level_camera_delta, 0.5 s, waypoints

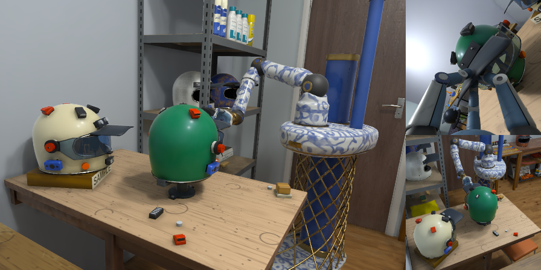R 47 188 1145, -50 -4 -87, -4 100 -3, 0, tips 0 -11 145, 4 3 143, -4 3 144. Base. Camera 429, 1 21 98, 100 -5 0

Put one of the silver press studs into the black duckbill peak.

R499500499500500500537t500484501i519510503m481509502 B500500500
